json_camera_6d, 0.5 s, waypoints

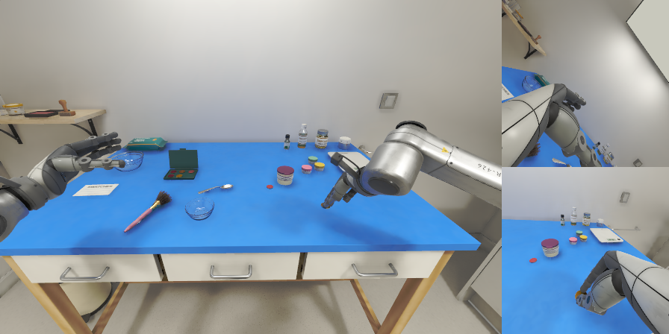R 222 99 580, -38 70 60, 52 -37 77, 0, tips 16 37 134, 17 60 136, 7 47 74, -11 44 65. L -311 -41 462, 84 -30 45, 54 49 -69, 104, tips 9 10 133, 25 -112 135, 6 -113 135, -11 -113 131. Camera 1332, 0 -89 -45
{"right": {"position": [0.222, 0.099, 0.580], "rotation": [-0.761, -0.610, 0.221, 0.522, -0.375, 0.766], "gripper": 0.000, "thumb": [0.016, 0.037, 0.134], "index": [0.017, 0.060, 0.136], "middle": [0.007, 0.047, 0.074], "ring": [-0.011, 0.044, 0.065]}, "left": {"position": [-0.311, -0.041, 0.462], "rotation": [0.016, -0.822, -0.570, 0.540, 0.487, -0.686], "gripper": 0.104, "thumb": [0.009, 0.010, 0.133], "index": [0.025, -0.112, 0.135], "middle": [0.006, -0.113, 0.135], "ring": [-0.011, -0.113, 0.131]}}

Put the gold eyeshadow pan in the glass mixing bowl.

{"right": {"position": [0.097, 0.081, 0.585], "rotation": [-0.842, -0.534, 0.080, 0.346, -0.421, 0.839], "gripper": 0.000, "thumb": [0.017, 0.042, 0.133], "index": [0.018, 0.055, 0.134], "middle": [0.007, 0.047, 0.074], "ring": [-0.011, 0.044, 0.064]}, "left": {"position": [-0.312, -0.041, 0.462], "rotation": [0.016, -0.821, -0.571, 0.540, 0.488, -0.686], "gripper": 0.104, "thumb": [0.009, 0.010, 0.133], "index": [0.025, -0.112, 0.135], "middle": [0.006, -0.113, 0.135], "ring": [-0.011, -0.113, 0.131]}}
